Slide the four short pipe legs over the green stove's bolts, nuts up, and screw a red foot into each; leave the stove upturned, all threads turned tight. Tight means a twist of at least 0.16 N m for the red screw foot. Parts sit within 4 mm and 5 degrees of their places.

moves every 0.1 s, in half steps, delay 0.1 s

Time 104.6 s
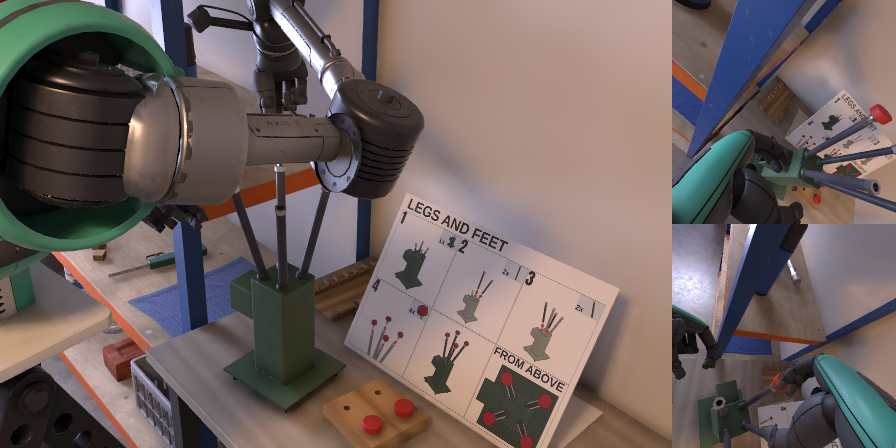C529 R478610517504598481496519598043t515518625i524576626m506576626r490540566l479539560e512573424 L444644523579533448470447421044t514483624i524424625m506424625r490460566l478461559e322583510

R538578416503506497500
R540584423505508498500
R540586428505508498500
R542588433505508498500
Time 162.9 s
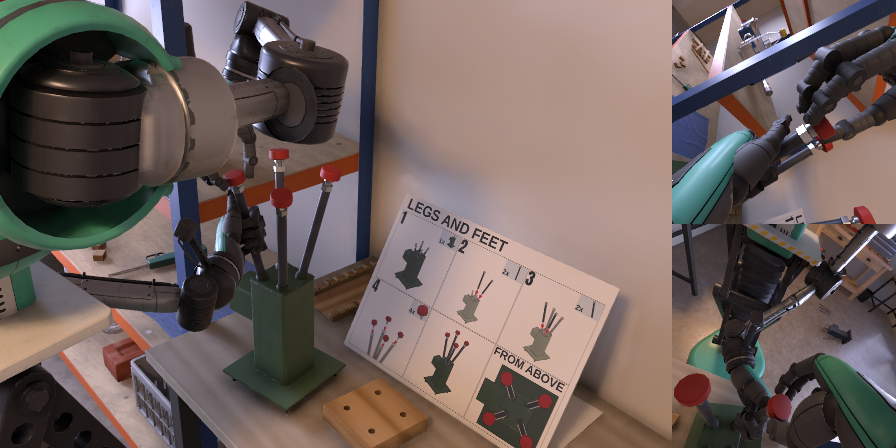C529 R462622514520598501420516442028t516525625i524568625m506568625r490540566l478539559e487564451 L479639521582478553552490415000t563402578i523457556m505455553r487456553l472459561e376626460

R501500496507542499500t501520494i499492498m500493497r500500497l501500497
R501500496518586499500t502531489i498487496m500488495e583510439
R500498496523612501500r500500497l501501497
R500498496525618502500t504528490i498486496m500489497r500500497
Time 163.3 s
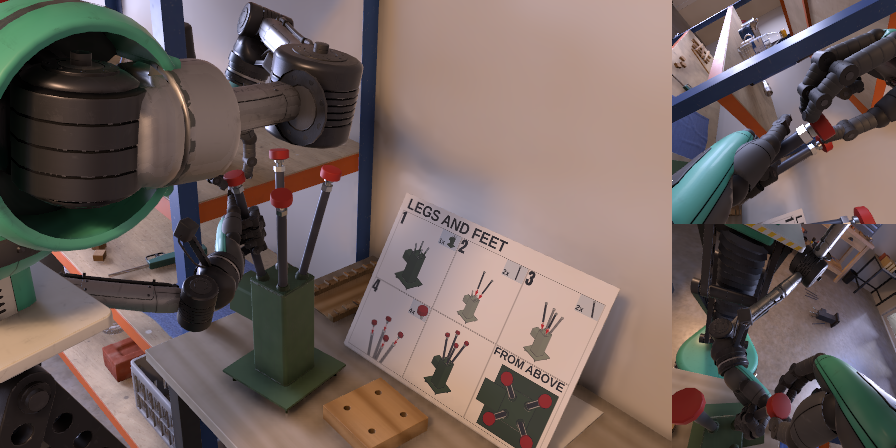C529 R463622514521598500403521486023t514528624i524567625m506565623r491540563l479539556e499566442 L479639521582478553553490416000t563402578i523457556m505455553r487456553l472459561e376626460

R499498497527618502500t505526491i498487497m500490497r500500497l500500498e574524413
R497500497527616502500t505523492i499490497m500492497r500500497l500500498
R497500497527614502500t505519494i499492498m500494498r500500497l500500498e540524434
R497500497525614502500t504513497i499495499m500497500l500501498e522536451
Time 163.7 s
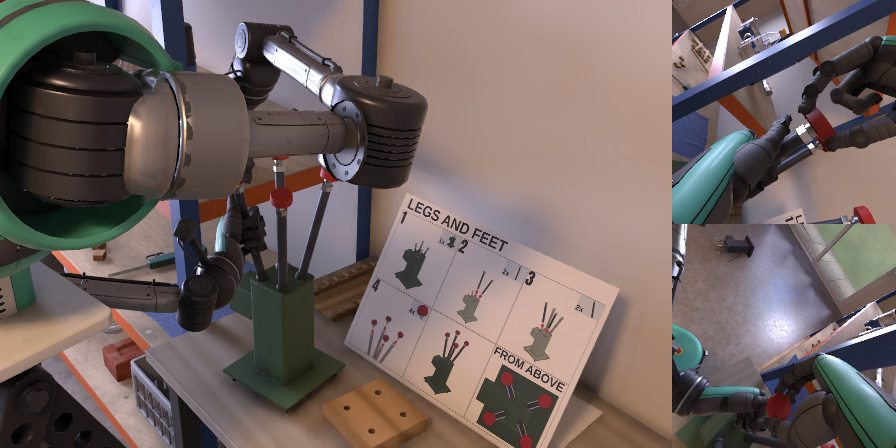C529 R463622514521598500424517563023t514527624i524567625m506565624r491540559l479540554e511570427 L479639521582478553552490415000t563402578i523457556m505455553r487456553l472459561e376626460

R496500499525614502500t504509498i499497499m500499500r499501498l500501498
R496500499525616502500t504507499i499498500m500499500
R494500498525616502500t504506499m499500500r500501499l500501499
R494500500528618500500t503505499r500501500
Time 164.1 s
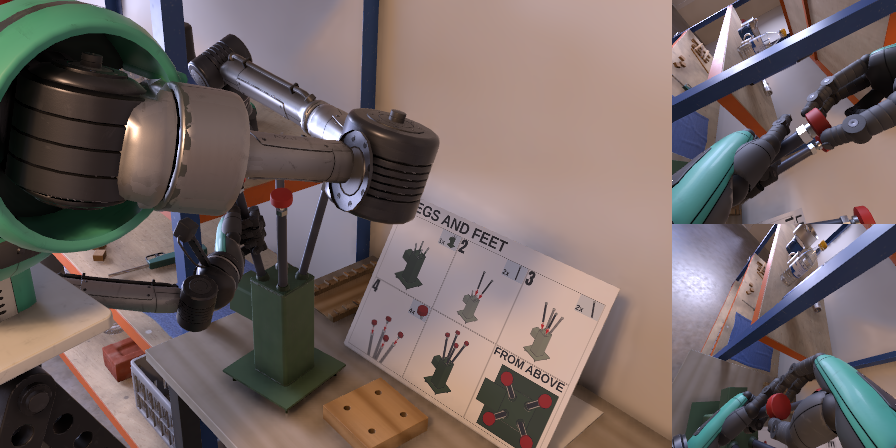C529 R463622514520598499482504598025t515526625i524568625m506566625r490541557l479541552e512575423 L479639521582478553552490415000t563402578i523457556m505455553r487456553l472459561e376626460

R496500500526618500500t501502500i500499500m500499500
R496500500526616500500t500499500i500500499m501500500r500499500l500499500
R496500499518582499500i500501500m501501500r500499500
R498500499510538497500t501499500i500502500m500502500
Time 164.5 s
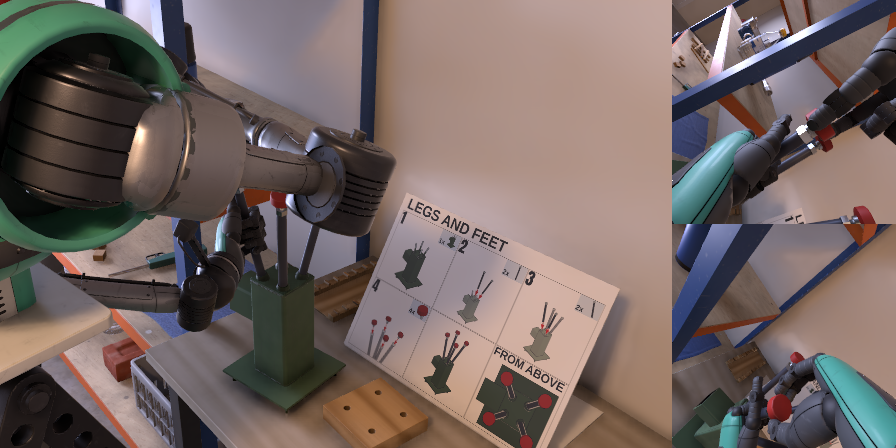C529 R462622514520598500560488579028t514525625i524568625m506568625r490540557l478541552e499585434 L479639521582478553552490415000t563402578i523457556m505455553r487456553l472459561e376626460

R501500498t500498500i500503500m500501500
R501500496500502500500t500497500i500504500m500502500
Ri500501500
Rt500497500r500500502l501500501
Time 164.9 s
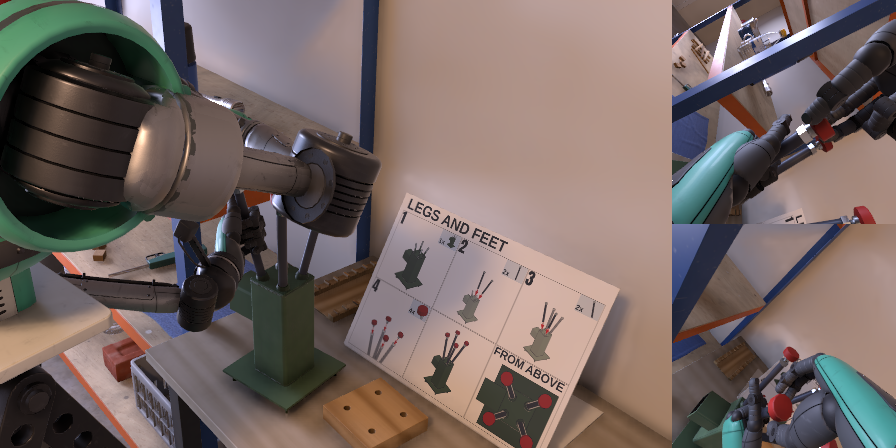C529 R462622514520598500563487576033t514523625i524571625m506570625r490540557l478541552e498585434 L479639521582478553552490415000t563402578i523457556m505455553r487456553l472459561e376626460

R500500500496482499500t501499500i501500500m500501500r500499503l500500503
R500500500487442499500i500501500m500501500r500501504l500499503e542474470
R503498499479404498500r500500504l500499505
R503496497477384499500r500499503
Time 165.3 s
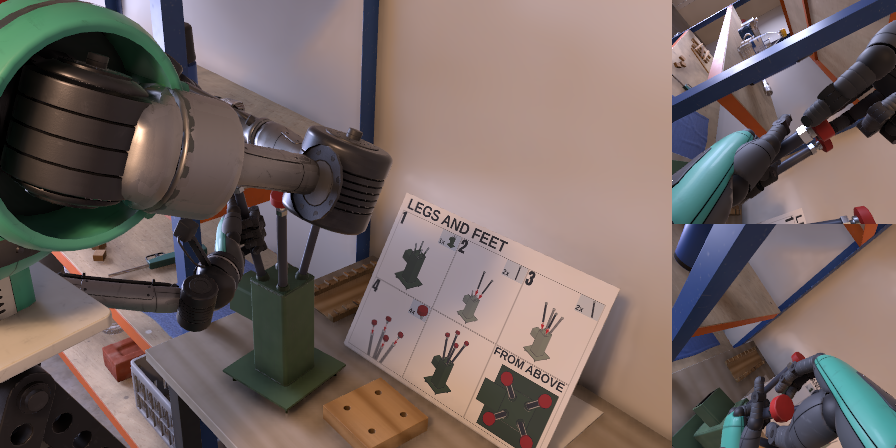C529 R462622514521598500533493594035t515521625i524572625m506571625r490540562l478540556e505581430 L479639521582478553552490415000t563402578i523457556m505455553r487456553l472459561e376626460

R501498496476382501500r500500502l501500504
R501498498476384501500r500500502
R502496501476386501500
R502496501478386502500r500500502
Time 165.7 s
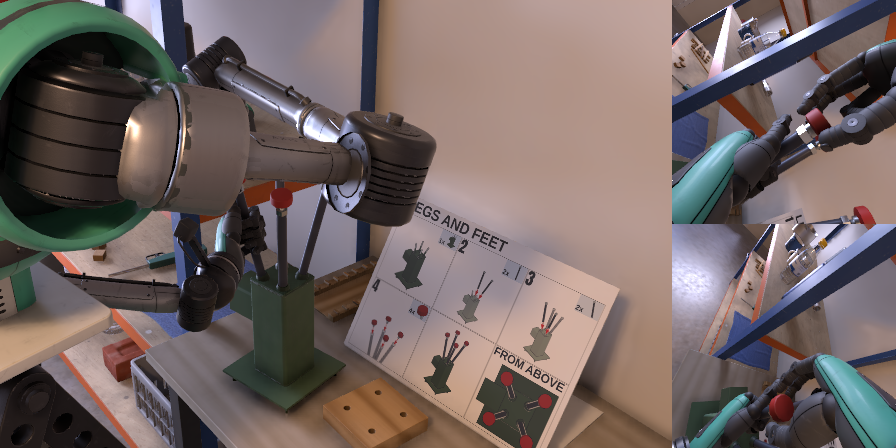C529 R462622514522598499455511589035t515521625i524572625m506571625r490540565l479539559e512574424 L479639521582478553552490415000t563402578i523457556m505455553r487456553l472459561e376626460

R502496501477386504500
R500498500475384503500
R500496500474382500500
R498498499474382500500
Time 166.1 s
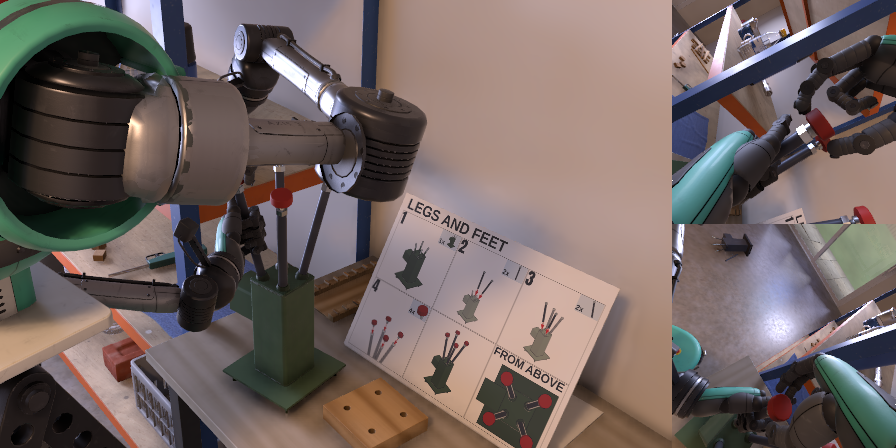C529 R462622514521598500409520538035t515521625i524572625m506571625r490540566l479540560e509572429 L479639521582478553552490415000t563402578i523457556m505455553r487456553l472459561e376626460

R498498499474382500500t500504500i500497500m500497500
R496498499474380500500t500506500i500496500m500495500e405462591
R499498497476392501500i500496500e405454580
R500496500485438500500t500506499i500499500m500499500
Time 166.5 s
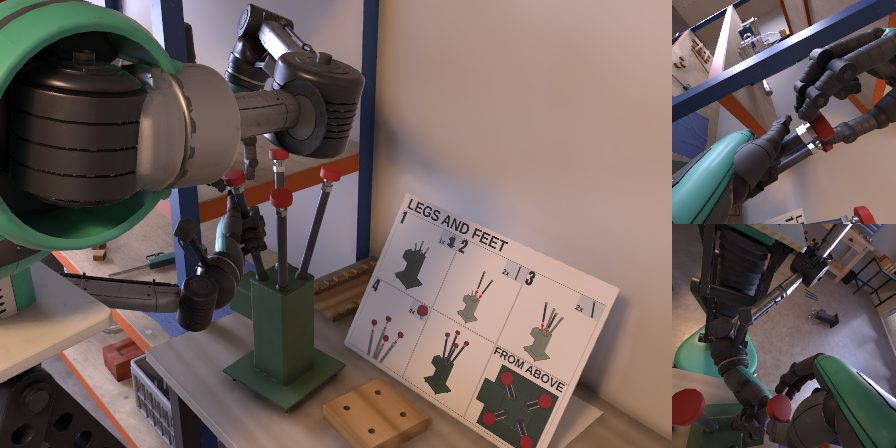C529 R462622514520598501416518449028t516524625i524568625m506567625r490540566l479540560e490565449 L479639521582478553552490415000t563402578i523457556m505455553r487456553l472459561e376626460

R499498497496492499500t501517495i499494498m500495497r500501498l500500498
R501498498512552498500t501522493i499492498m500492497r500500497
R501498496520592499500i499492498l501500497
R500498496525614502500t502522492i499491497m499493497r500500497
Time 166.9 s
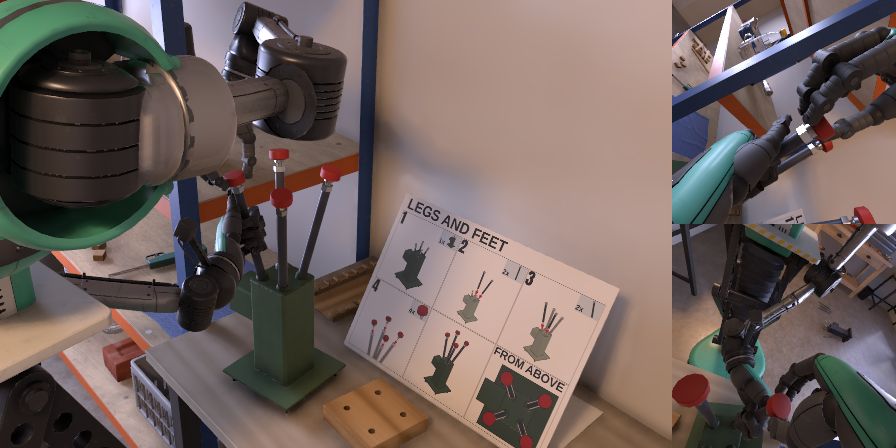C529 R463622514521598500407520470024t515527624i524567625m506566624r491540563l479540557e495566445 L479639521582478553553490416000t563402578i523457556m505455553r487456553l472459561e376626460

R499498497525618502500m499492497r500500497l500500498
R496498499525618502500t503523493i498489497m500490497r500500497l500500498
R496498499527616502500t503525492i498488497m500490497r500500497l500500498
R495498496527614502500t504526491m500490497r500500497l500501498e536526437
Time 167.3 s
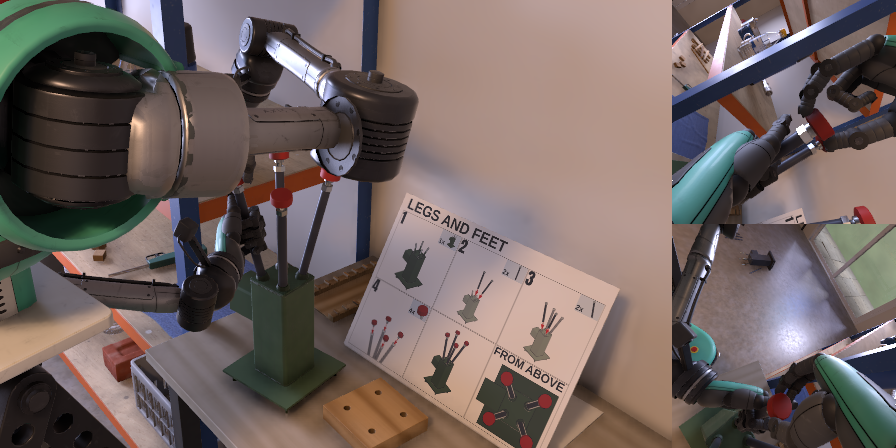C529 R463622514522598500415519550023t515527624i523566624m506565624r491540560l479540554e510569429 L479639521582478553552490415000t563402578i523457556m505455553r487456553l472459561e376626460

R497498497525612502500t503522493i499491498m500493497l500501498e516542455
R496498499525614502500t503518495i499493499m500494498r499501498l500501498
R496498500525616502500t503515496i499495499m500495499l500501498
R496498500526616500500t504512497i499495499m500496499
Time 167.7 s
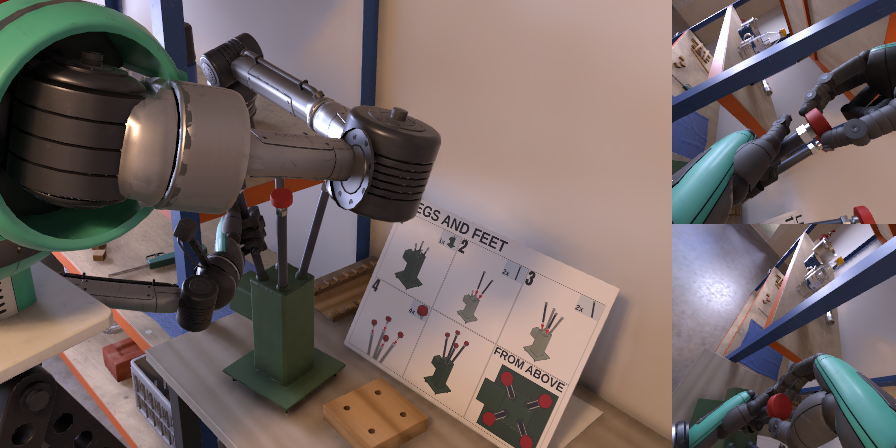C529 R463622514520598499476506597024t514527624i524567625m506566625r490540557l478541552e511576423 L479639521582478553552490415000t563402578i523457556m505455553r487456553l472459561e376626460

R496498500526616500500t503509498i500497499m500497499r500501499
R497498501526618500500t502503500i500499500m500499500r501500500
R498498499524612499500t502500500i500501500m500499499r500500501l500499501e432532561
R498498499516574498500t502499500i500502500m500500499
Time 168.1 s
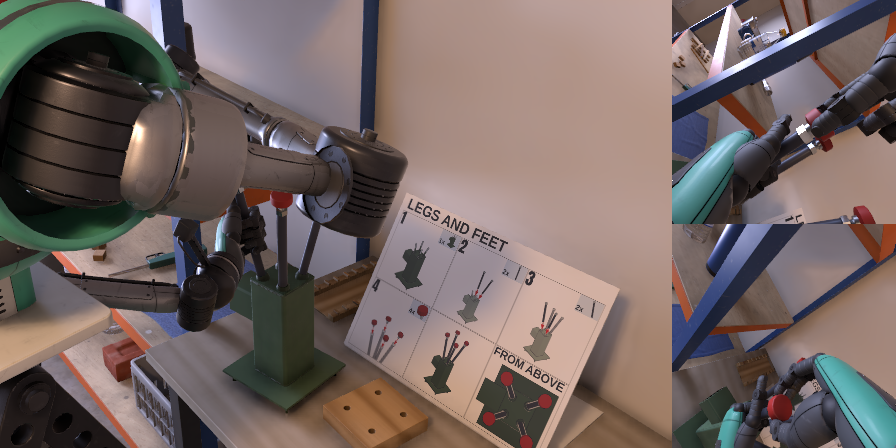C529 R462622514519598500544491589026t512526624i524566625m507567625r491541557l478541551e505582429 L479639521582478553552490415000t563402578i523457556m505455553r487456553l472459561e376626460

R498498499508532497500t502499500i500503500m500501499
Rt501498500i500503500m500501500
R501500496t501497500i500503500m500503500
Rt500497500
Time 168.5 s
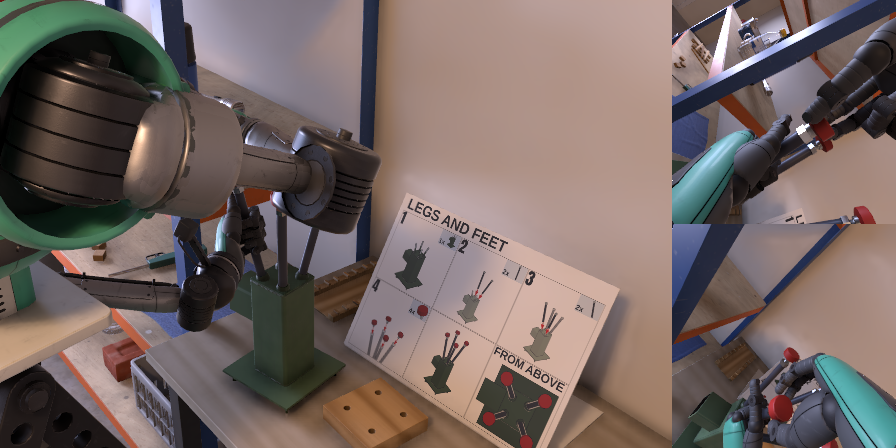C529 R462622514520598501563486577031t514523624i524570625m507570625r490541558l478541552e498585435 L479639521582478553552490415000t563402578i523457556m505455553r487456553l472459561e376626460

Rm500501500r500500502l501500502
R500498500498494499500t500499500r500499504l501498503
R502498501489456500500t501500500l501498503
R503498499481412499500m500501500r500499503l501498503
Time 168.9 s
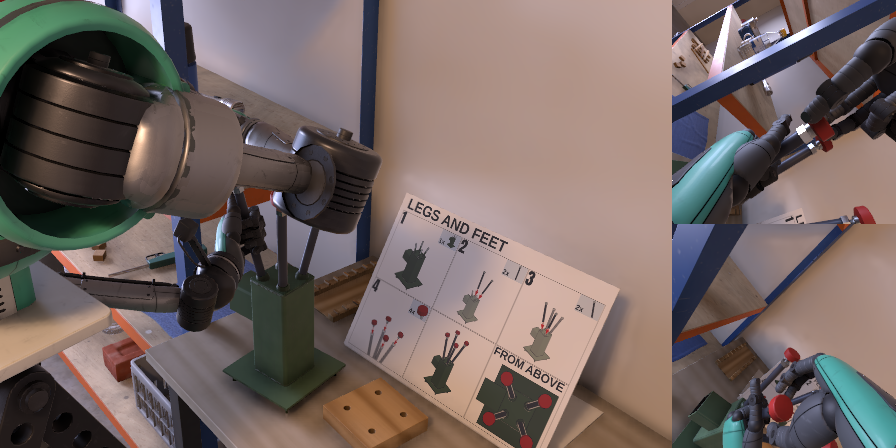C529 R462622514520598500554488583034t514522624i524571625m507571625r490540561l479539555e500584433 L479639521582478553552490415000t563402578i523457556m505455553r487456553l472459561e376626460

R503498497477386499500l500500502e567462441
R501498496474382500500t500503500i500498500m500498500r500501504l500501504
R501498496476384501500t500505500i500496500m500496500l500501503
R503498499478390502500t500505500
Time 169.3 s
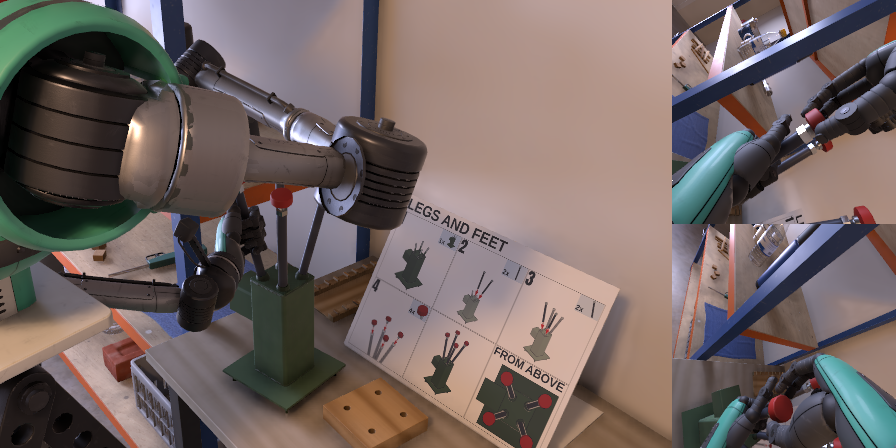C529 R462622514522598499479505598030t515524624i524569625m507569625r490540565l479539559e511576424 L479639521582478553552490415000t563402578i523457556m505455553r487456553l472459561e376626460

R502496501488426504500t500505500i500496500m500496500
R502496501497470503500t500506499i499499500m500498500
R500498500501498503500t501523493i498491498m499491497r500500498l500500498 Ll500500498
R500498500502512501500t503537484i498484495m499484493r500500497e502496501
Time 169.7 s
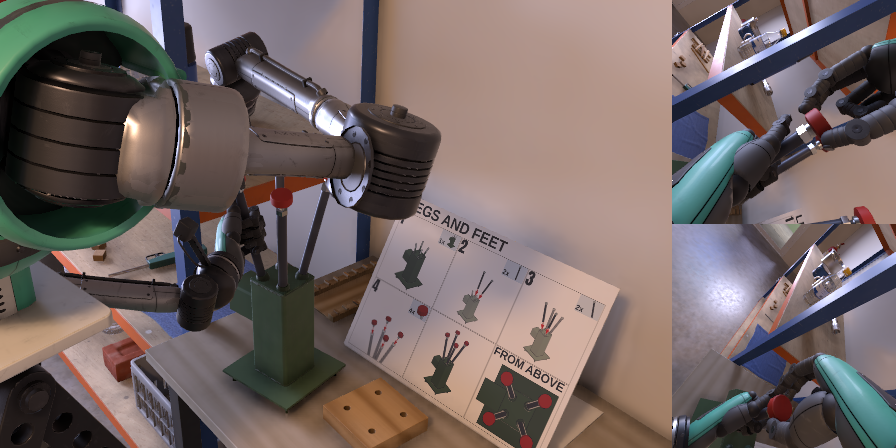C529 R462622514520598501450510586025t516527624i523566625m506567625r490540565l479539559e512574423 L479639521582478553552489415000t563402578i523457557m505455553r487456553l472459561e376626460

R500498500506536500500t503538483i498483494m499483492r500500497l501500497
R500498500513566499500t503537484i498482494m499482493r500500497
R500498500519584501500t503534486i498484495m499484494r500500497l501501497 Lr500499497
R501498503522588500500t505530489i498487496m500486495r500500497
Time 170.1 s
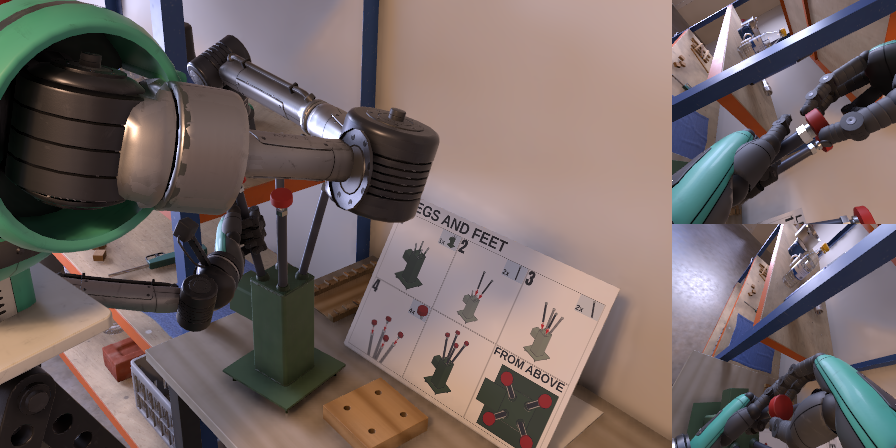C529 R462622514520598500485503599022t511528624i524564625m506567625r490540561l479539556e511576424 L479639521582478553552490415000t563402578i523457556m505455553r487456553l472459560e376626460

R504498501520588499500t507525492i498492498m500488496r500500497l500500498
R504498501518586499500t509518495i498496499m500491497r500501497l500500498
R504498500513560499500t510513497i499498499m499493498l500500498e468514532
R504498500507530499500t511510498i499500500m499495498r500501498l500501498
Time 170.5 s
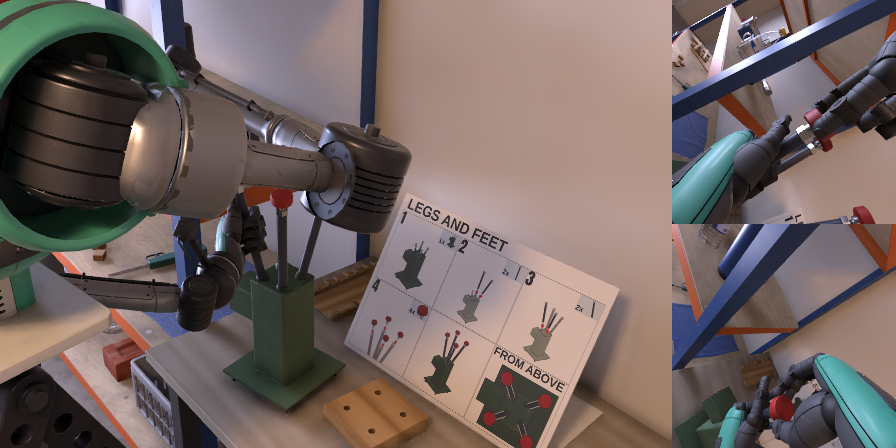C529 R462622514520598500534493594023t509527624i524563625m507567625r490541558l479540553e506581429 L479639521582478553552490415000t563402578i523457556m505455553r487456553l472459560e376626460

Rt510508499i499501500m499496499
R500500500500502500500t509510498i499497499m499496498r499501499l500501499
Rt509514497i499495499m499495499
Rt505508498i499497499m500497499r500501500
Rt500501500i500500501m501500500r501500500
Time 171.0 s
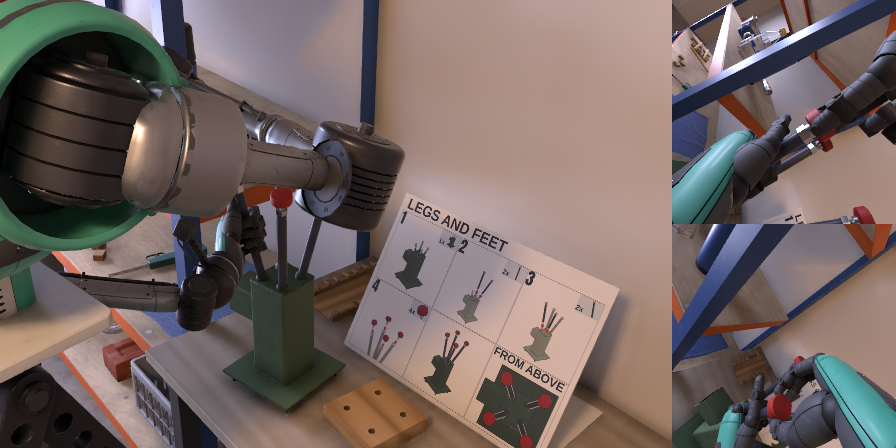C529 R462622514521598501540491591024t512527624i524566625m506566625r490542556l478541551e504581430 L479639521582478553552489415000t562402577i523457556m505455553r487456552l472459560e376626460

Rt500499500i500501500m501501500
Rt501499500i500502500m500502500r500499500 Ll500500498
Rt501498500i500503500m500503500
Rt501498500i500503500m500503500
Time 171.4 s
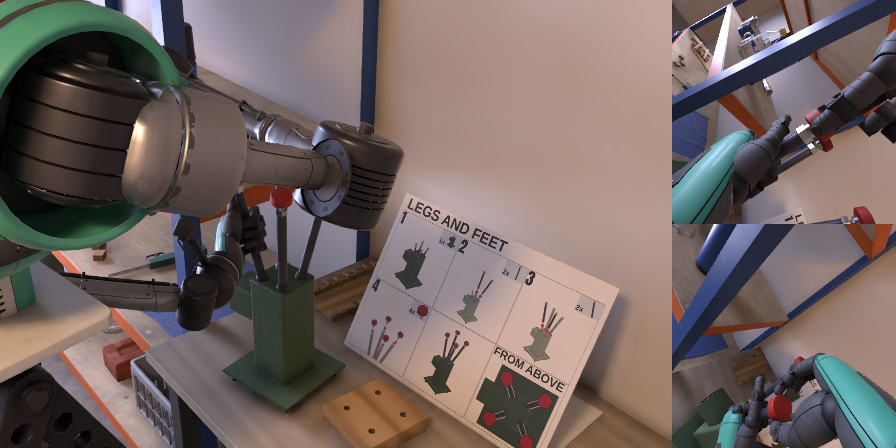C529 R462622514521598501540491591028t511524624i524568625m506568625r491542557l478541551e504581431 L479639521582478553552489415000t562402577i523457556m505455553r487456552l472459560e376626460

R501498496t502496500i500503500m500504500r500499502l500498502
Rt502497500m500502500r500499506l501497503
R501498498t502499500i500502500l500499505
hold
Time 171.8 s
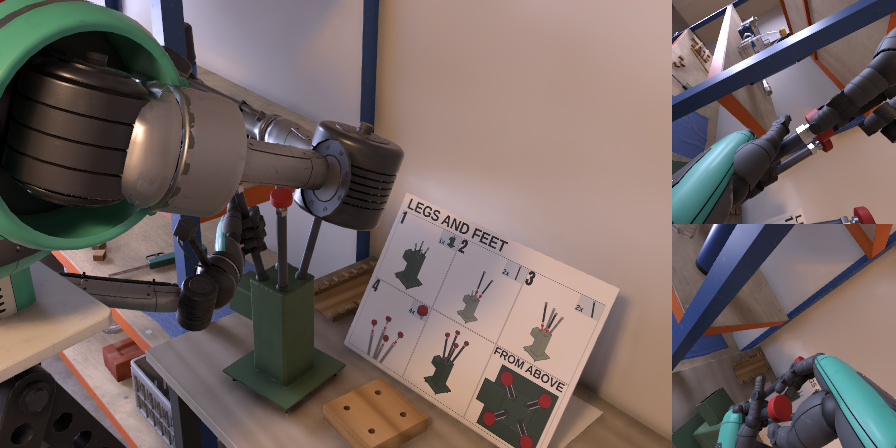C529 R462622514521598501540491591035t513521625i524571625m507572625r491540561l479539554e504581430 L479639521582478553552490415000t562402577i523457556m505455553r487457552l472459559e376626460

R501500498496480500500t501501500r500500502l500500502
R501500498485436500500r500500502l500500502
R503500497478400500500
R503498497477384499500t501500500r499500502l500500502e544456462
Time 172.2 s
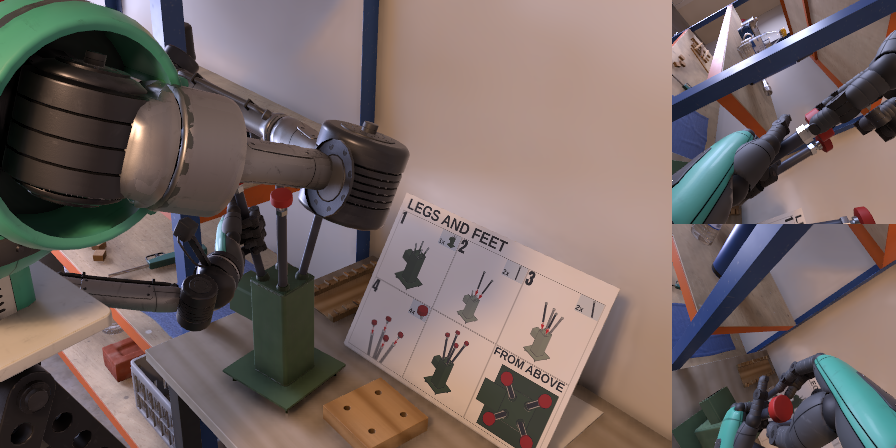C529 R462622514521598499514498599035t514522625i524572625m507572625r491540564l478539558e509578426 L479639521582478553552490415000t562402577i523457556m505455553r487457552l472459559e376626460

R503496497476384501500t501506500i500495500m500495500
R500494500478386502500e514456502
R499496502481402503500t500505500i500495500m500495500r500500501
R499496502490442503500t500506498i499497499m500498499
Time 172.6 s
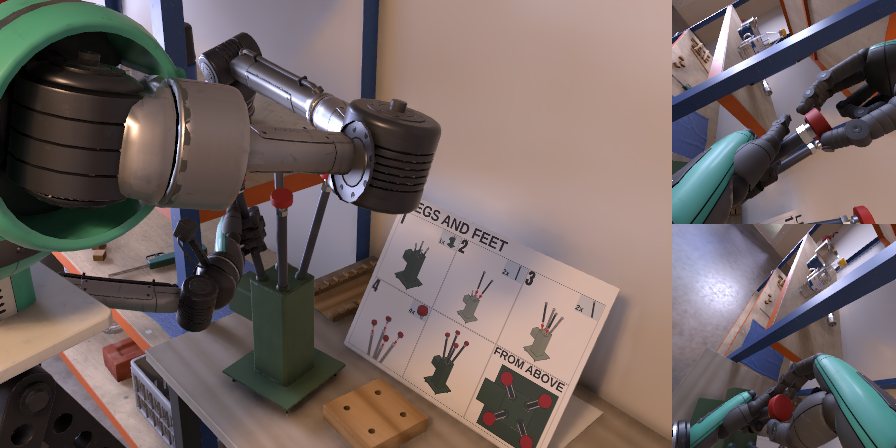C529 R462622514521598500440513579027t516525625i524568625m507568625r490540565l478539559e512570425 L479639521582478553552490415000t562402577i523457556m505455553r487457552l472459559e376626460

R502496501497482501500t501523492i498490497m499491496r500500498l501500498
R502498501502504501500t502537484i498484494m499485493r500500497
R502498501504518501500t502540481i498482493m499483492r500500497l501501497
R500496500510546502500t502540481i497481493m499481492r500500497
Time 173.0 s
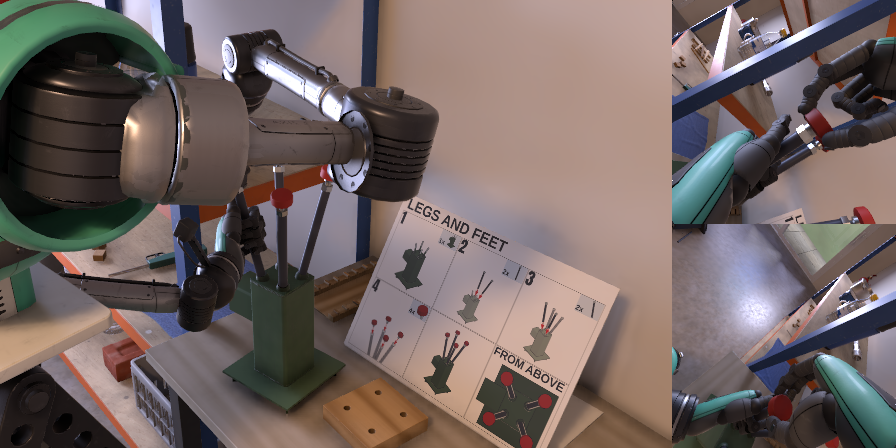C529 R462622514521598500430514570022t518528624i524565625m506566624r490540564l479539557e512571425 L479639521582478553552490415000t562402577i523457556m505455553r487457552l472459559e376626460

R499498502515572500500t502538482m499482492r500500497l501501498
R501498503520586499500t503535484i497484494m500483493r500500497l500500498
R503496503520588499500t506531488i498487496m501486495r500500497l500500498e490514509
R505496504522590500500t508526491i499491497m500488496l500500498
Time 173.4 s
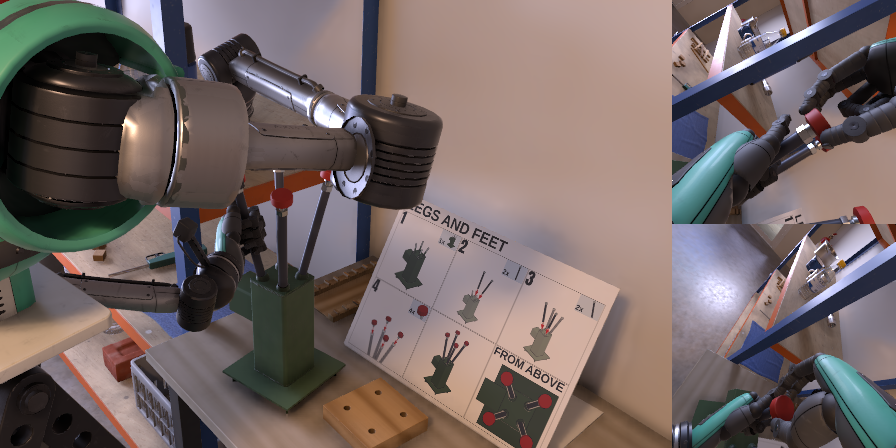C529 R461622513520598500469507595022t510528624i523563624m506567624r490540560l479540554e512573424 L479639521582478553552490415000t562402577i523457556m505455553r487457552l472459559e376626460

R507496505519580501500t510522494i499494499m499490497r500501497l500501498
R505496504513550501500t510517495i499497499m499492497l500501498
Rt510514497i499498500m499494498 Lr500499497
R506496502501506498500t511512497i499499499r500501499l500501499
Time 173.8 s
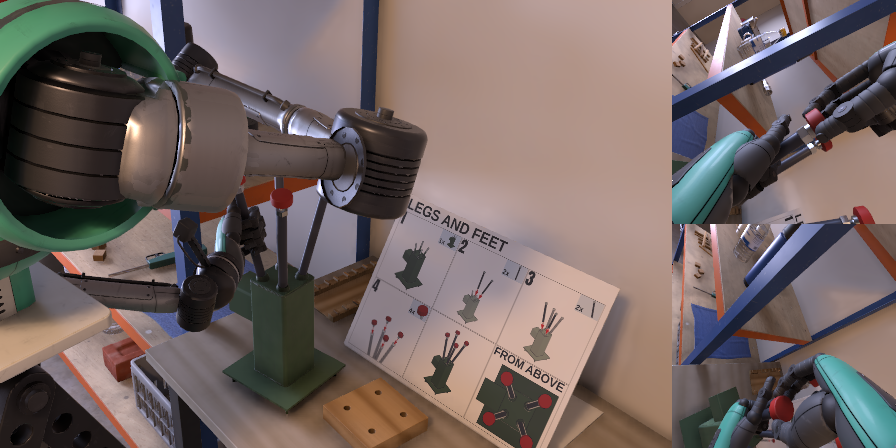C529 R462622514520598501512497599023t510527624i524563625m507567625r490541557l478541552e509576427 L479639521582478553552489415000t562402578i523457555m505455553r487457552l472459559e376626460

hold
Rt508513497i499496499
Rt502506499i499497500m500499500
R497498501t498500500i500499500m500501500r500499500l500499500
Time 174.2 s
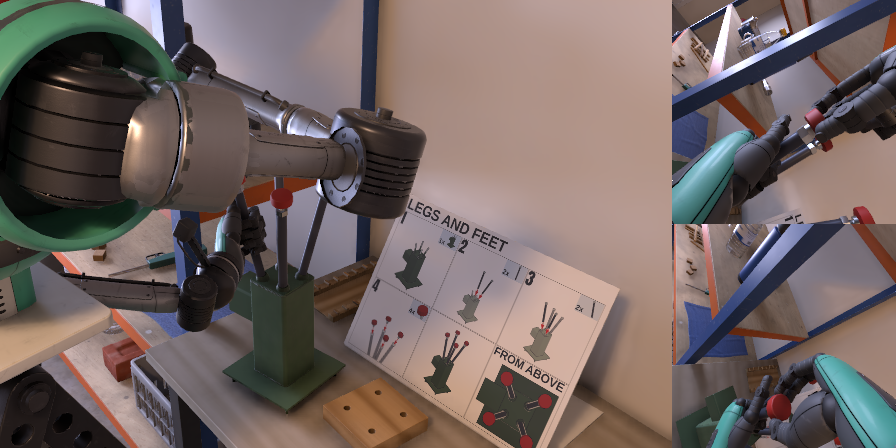C529 R462622514520598500513497599024t513526624i524566625m506566624r490542556l478542551e509576427 L479639521582478553552489415000t562402578i523457555m505455553r488457552l472460559e376626460

Rt499499500i500501500m500502500
Rt500499500i500502500m500503500
Rt501498500i500503500m500503500
Rt501497500i500504500m500504500 Ll500500498
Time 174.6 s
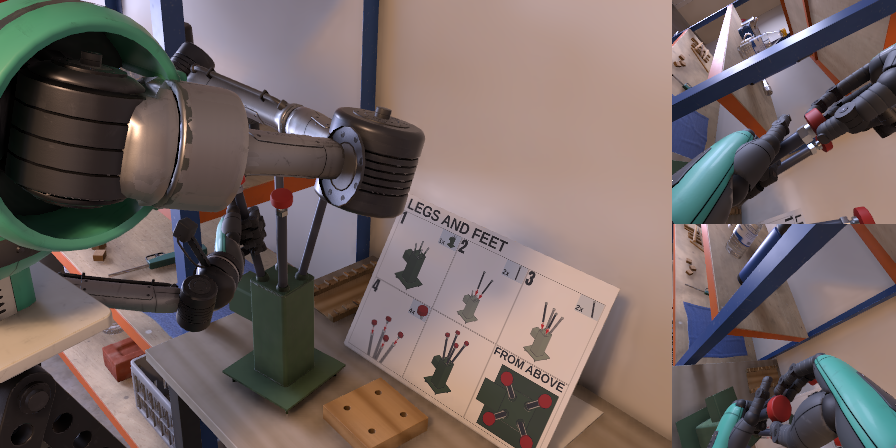C529 R462622514520598500513497599029t511524624i524567625m506568625r490541556l478541551e509576427 L479639521582478553552489415000t562402578i523457556m505455553r488457552l472460559e376626460

Rt503495500i500505500m500504500r500500503l501500501
Rt503497500r500499504l501499505
Rt502499500r500500506l501499504
Rt501501500r500500505
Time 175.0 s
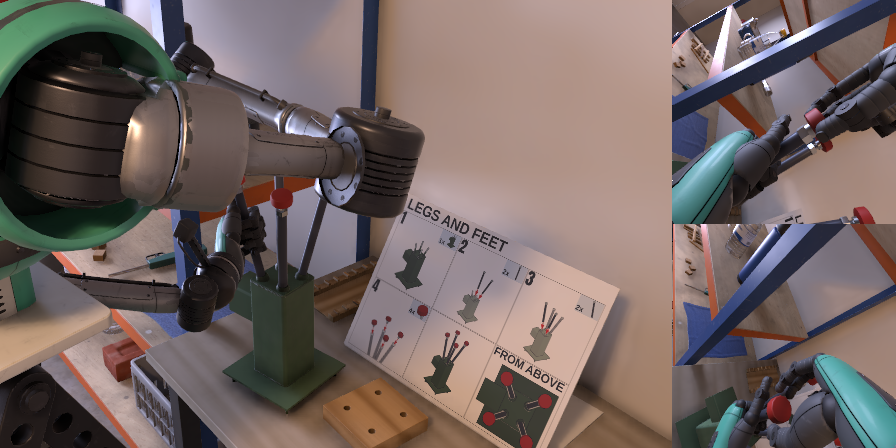C529 R462622514520598500513497599038t514519624i524572625m506573625r490540560l479540554e509576427 L479639521582478553552490415000t562402578i523457556m505455553r488457552l472460558e376626460

Rt501501500r500500502l500500502
Rr500500502
Rr500500502l500500502
Rl500500502
Rr500500502
Rl500500501
